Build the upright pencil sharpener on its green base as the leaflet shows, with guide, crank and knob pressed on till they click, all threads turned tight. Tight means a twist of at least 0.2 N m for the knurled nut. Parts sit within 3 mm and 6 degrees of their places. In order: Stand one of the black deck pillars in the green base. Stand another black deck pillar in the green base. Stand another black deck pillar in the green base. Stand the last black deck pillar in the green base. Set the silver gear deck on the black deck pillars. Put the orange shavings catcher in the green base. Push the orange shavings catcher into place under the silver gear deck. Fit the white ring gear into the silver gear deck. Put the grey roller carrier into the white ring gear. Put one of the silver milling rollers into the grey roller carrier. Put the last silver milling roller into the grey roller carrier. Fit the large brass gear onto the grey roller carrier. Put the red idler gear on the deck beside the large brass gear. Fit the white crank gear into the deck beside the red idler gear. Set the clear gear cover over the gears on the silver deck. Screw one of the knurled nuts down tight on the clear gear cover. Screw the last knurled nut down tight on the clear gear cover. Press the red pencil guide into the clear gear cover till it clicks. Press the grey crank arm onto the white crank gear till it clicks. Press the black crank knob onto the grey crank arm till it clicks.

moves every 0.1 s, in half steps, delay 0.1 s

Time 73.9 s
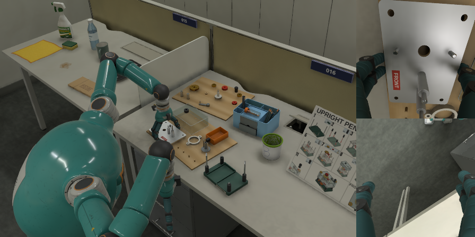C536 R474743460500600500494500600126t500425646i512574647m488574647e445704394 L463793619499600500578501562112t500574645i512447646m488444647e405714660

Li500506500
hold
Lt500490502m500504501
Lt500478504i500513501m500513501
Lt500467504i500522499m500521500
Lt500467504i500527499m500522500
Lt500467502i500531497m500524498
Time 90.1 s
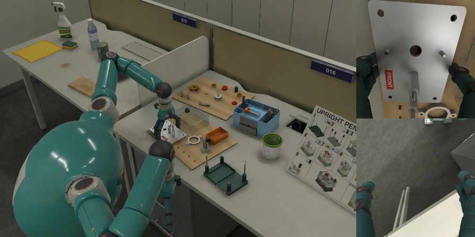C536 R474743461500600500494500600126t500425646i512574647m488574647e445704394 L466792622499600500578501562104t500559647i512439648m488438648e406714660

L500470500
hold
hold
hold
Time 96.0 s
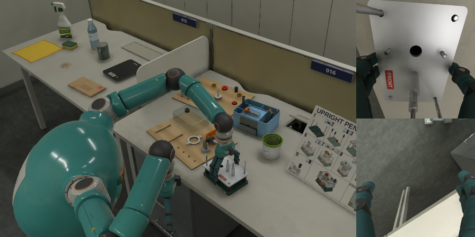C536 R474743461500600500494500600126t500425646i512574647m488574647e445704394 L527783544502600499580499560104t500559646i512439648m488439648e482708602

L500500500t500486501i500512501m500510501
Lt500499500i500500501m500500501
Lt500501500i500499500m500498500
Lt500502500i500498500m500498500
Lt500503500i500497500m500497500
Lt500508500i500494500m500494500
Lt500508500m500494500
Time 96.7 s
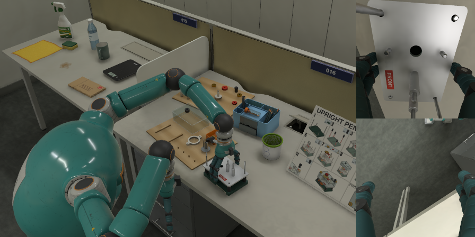C536 R474743460500600500494500600126t500425646i512574647m488574647e445704394 L527783544502600499580499560112t500564646i512435647m488434648e482709602

Lm500497499
Lm500501499
Lm500501499
Li500500499
hold
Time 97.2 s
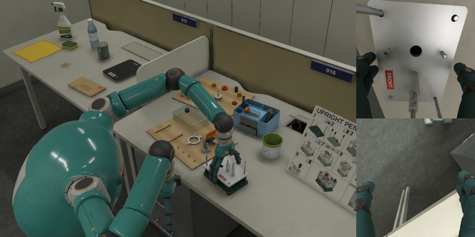C536 R474743460500600500494500600126t500425646i512574647m488574647e445704394 L527783544502600499580499560123t500571646i512431647m488431647e482709602

L500494500
L500482500
L500464500
L500446500
L500436500
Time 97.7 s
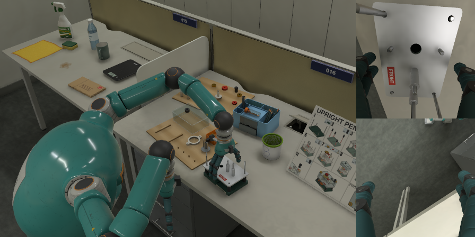C536 R474743460500600500494500600126t500425646i512574647m488574647e445704394 L527781544502600499580499560123t500571646i512431646m488431647e481707602

L500432500
L500438500
L500448500
L500464500
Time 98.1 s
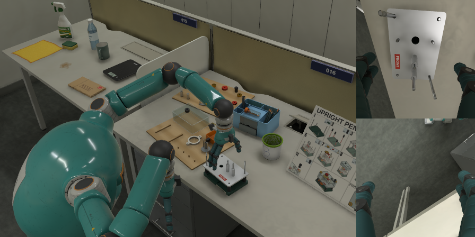C536 R474743460500600500494500600126t500425646i512574647m488574647e445704394 L527765544503600499580499560123t500571646i512431646m488431647e479701602

hold
hold
hold
L500500500
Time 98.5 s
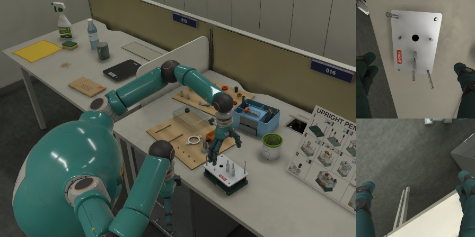C536 R474743460500600500494500600126t500425646i512574647m488574647e445704394 L527761544502600499580499560123t500571646i512431646m488431647e478699602

L500496502500502500500t500496499i500505500m500503499
L499482508502506502500t500489499i500513500m500511499
L497466518504512502500t500489499i500512500m500511499
L494468530506524502500t500491500i500512500m500512500
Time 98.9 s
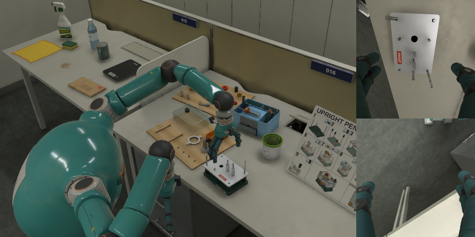C536 R474743460500600500494500600126t500425646i512574647m488574647e445704394 L527758545501600500582499557108t500564645i512439647m488438647e478699602

L493480544508538505500t500494500i500512500m500513500
L489494559510550505500t500495500i500512500m500513500e486492531
L486504571514558505500t500494500i500505500m500506500e483498541
L484514581516562503500t500493500i500505500m500506500e480504551
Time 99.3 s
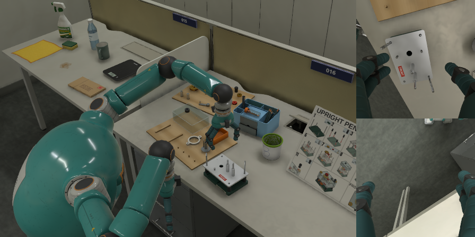C536 R474743460500600500494500600126t500425646i512574647m488574647e445704394 L525754554499600505594499535088t500556645i512451647m488451646e476697607

L483526587516564501500t500491500i500504500
L483532589516564499500t500499500i500501500m500501500
L483538589516564499500t500495500i500507500m500507500
L483544589516566497500t500499500i500501500m500501500
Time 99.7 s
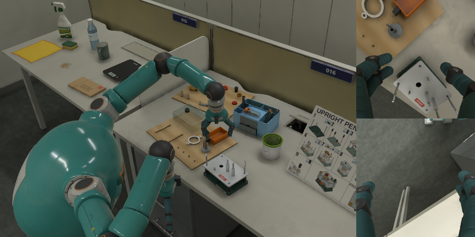C536 R474743461500600500494500600126t500425646i512574647m488574647e445704394 L521760575504599517598499482076t500549646i512456647m488456646e471698619

L481546587516566495500t500496500
L482548581515562493500t500494500i500504500m500503500
L484548573511556493500t500497500i500499500m500499500e447516560
L487546559509548493500t500499500
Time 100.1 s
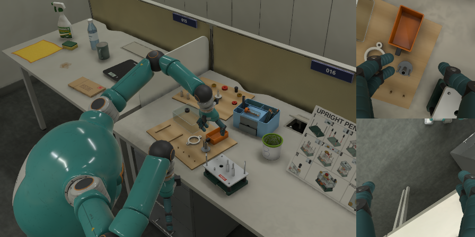C536 R474743461500600500494500600126t500425646i512574647m488574647e445704394 L518770593518596522579500439067t500544646i512459647m488459646e461703635

L490540545507538492500
L491538531504526496500m500498500
L494532520504516498500
L497520508502508498500
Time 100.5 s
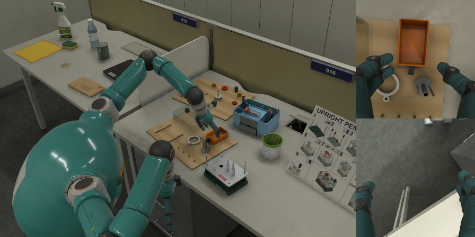C536 R474743461500600500494500600126t500425646i512574647m488574647e445704394 L516779602527594520561500421069t500544646i512458647m488458646e452707644

L500506502
hold
hold
L506512506500496500500
L511526513
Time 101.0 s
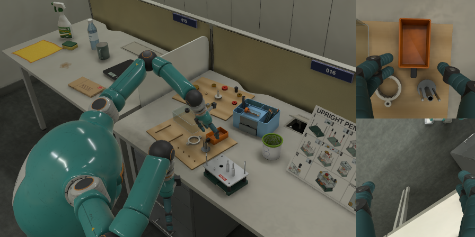C536 R474743460500600500494500600126t500425646i512574647m488574647e445704394 L516781603528594520559500419069t500544646i512457647m488457646e451708645

L509534511500496500500
L504532506
L500526502
L500520500
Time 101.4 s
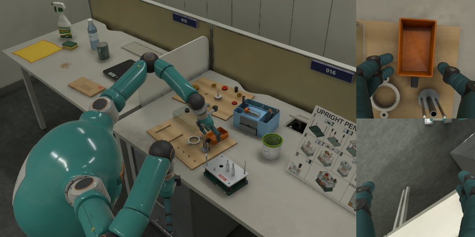C536 R474743461500600500494500600126t500425646i512574647m488574647e445704394 L518786605527594521561500421069t500544646i512457647m488457646e453710644

L500512500
L500504500
hold
hold
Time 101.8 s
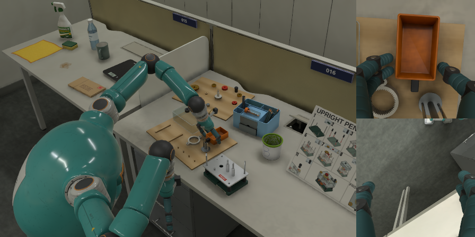C536 R474743460500600500494500600126t500425646i512574647m488574647e445704394 L518790605527594521561500421069t500544646i512457647m488457646e453711644

Lt500496500i500504500m500504500
Lt500495500i500505500m500505500
Lt500495500i500505500m500505500
Lt500495500i500505500m500505500
Lt500495500i500505500m500505500
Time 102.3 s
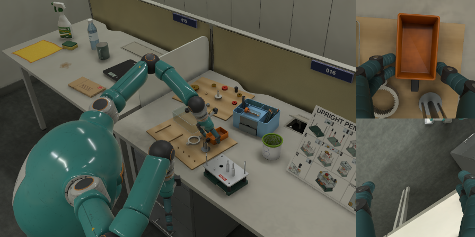C536 R474743460500600500494500600126t500425646i512574647m488574647e445704394 L518790605527594521561500421060t500539646i512462647m488462646e453711644

Lt500495500i500505500m500505500
Lt500498500i500501500m500501500
Lt500494499i500504500m500504500
Lt500490498i500507499m500507499
Lt500488498i500509499m500508499
Lt500488498i500510499m500510499
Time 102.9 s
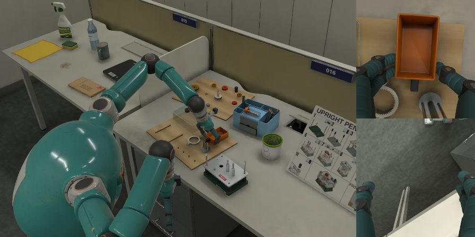C536 R474743460500600500494500600126t500425646i512574647m488574647e445704394 L518790605527594521561500421055t500536645i512464647m488464647e453711644

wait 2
L500494500
L500484500
L500472500
L500466500
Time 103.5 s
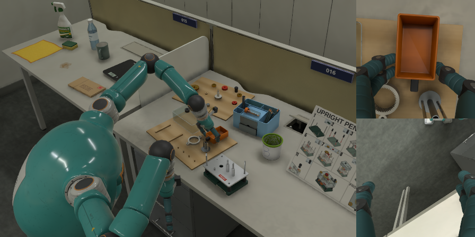C536 R474743461500600500494500600126t500425646i512574647m488574647e445704394 L518788605527594521561500421054t500536645i512465647m488464647e453711644

L500476500
hold
hold
hold
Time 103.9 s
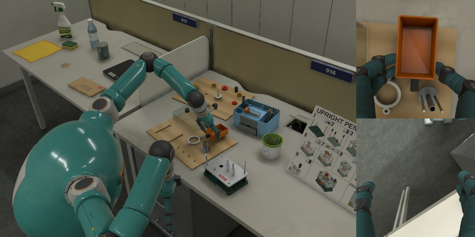C536 R474743460500600500494500600126t500425646i512574647m488574647e445704394 L518784605527594521561500421054t500536645i512465647m488465647e452709645

hold
hold
hold
L480482500
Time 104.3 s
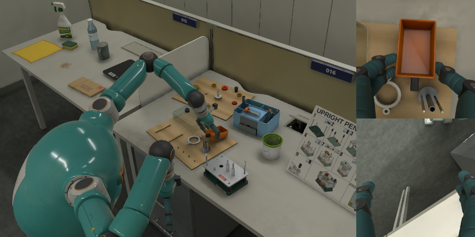C536 R474743460500600500494500600126t500425646i512574647m488574647e445704394 L518784605527594521561500421054t500536645i512465647m488465647e452709645

L456464499e467480515
L435452487
L424450472502500498500
L423454454
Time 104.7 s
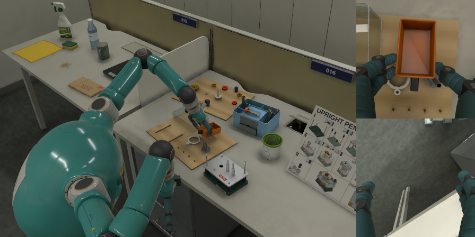C536 R474743461500600500494500600126t500425646i512574647m488574647e445704394 L509777604528594521561500421054t500536645i512465647m488465647e446706647

L425462440502500498500
L432472424504500496500e528472474
L439480415504500496500e550466454
L447486408504500498500e567464435
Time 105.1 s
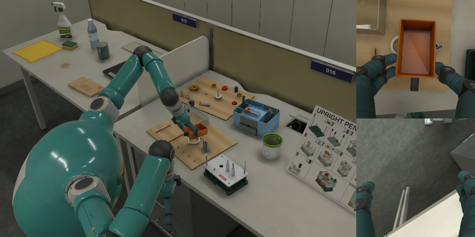C536 R474743461500600500494500600126t500425646i512574647m488574647e445704394 L492768590531592524561500421054t500536645i512465647m488465647e446702646

L453492404502500498500e575466420
L462498401502500498500e578468402
L468502397504500496500e579470386
L476506396e572480375
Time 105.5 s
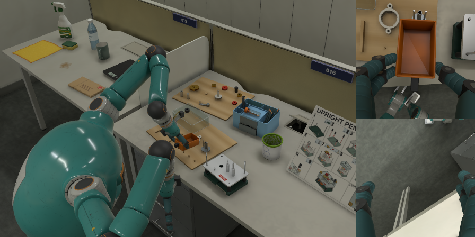C536 R474743461500600499494501600126t500425646i512574647m488574647e445704394 L482767569534590527561501421054t500536645i512465647m488465647e462694628

L486510395502502496500e560488372
L496518397502502496500e548498373
L506522398502500496500e538508377
L520526401502500496500e531518392
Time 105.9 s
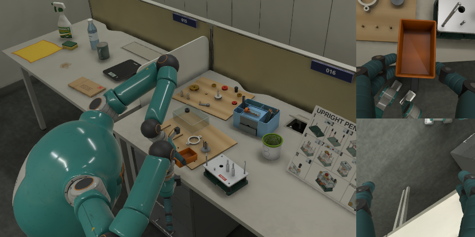C536 R474743461500600499494500600126t500425646i512574647m488574647e445704394 L480769549537589529560501420054t500536645i512465647m488465647e475691600

L533532408e522526405
L548540428500502498500
L554546446500502498500
L536550471
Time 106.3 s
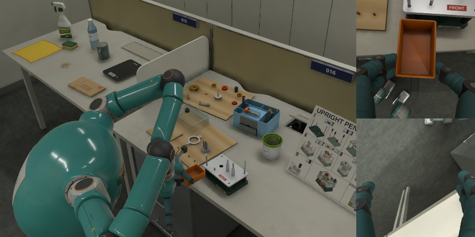C536 R474743460500600500494500600126t500425646i512574647m488574647e445704394 L489777528538587531561501420054t500536645i512465647m488465647e481697579

L513548491
L502530500
L500510502
hold
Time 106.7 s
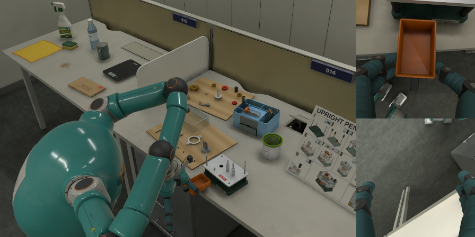C536 R474743461500600500494500600126t500425646i512574647m488574647e445704394 L492785526539587530560501420054t500536645i512465647m488465647e483704575

hold
L511502509502500498500
L523504516504500496500
L525504518504500496500
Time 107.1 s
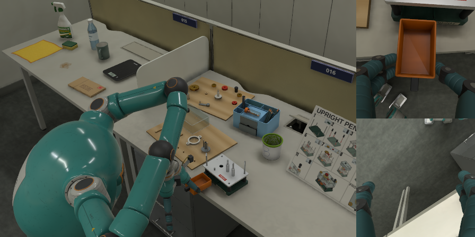C536 R474743460500600500494500600126t500425646i512574647m488574647e445704394 L493785527539587531560501420054t500536645i512465647m488465647e483704575

L521502516
L519500516
L519500516
L525502518
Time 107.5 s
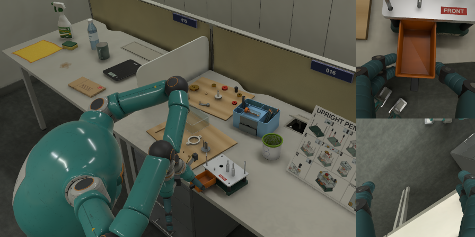C536 R474743460500600500494500600126t500425646i512574647m488574647e445704394 L498786531540586532560502420054t500536645i512465647m488465647e483704578

L530500522
L534500525
L532500525
L528502520e499498518
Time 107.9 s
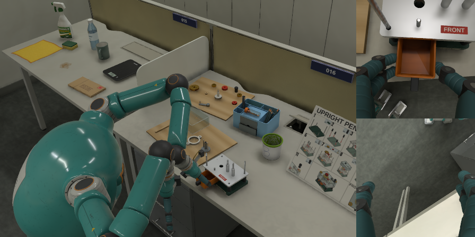C536 R474743460500600500494500600126t500425646i512574647m488574647e445704394 L504786535540586532560502420054t500536645i512465647m488465647e484705584

L523504516e499498514
L511502509e499500508
Le500500502
hold
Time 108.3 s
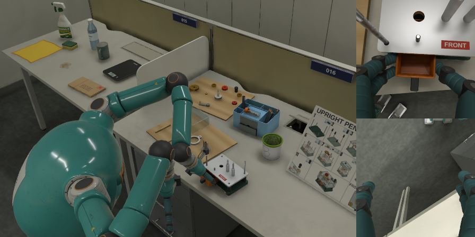C536 R474743461500600500494500600126t500425646i512574647m488574647e445704394 L508787538540586532560502420054t500536645i512465647m488465647e483705587

hold
Lt500491499i500507499m500507499
L500500500t500497500i500503500m500502500
Lt500501500i500499500m500499500
Lt500502500i500498500m500498500
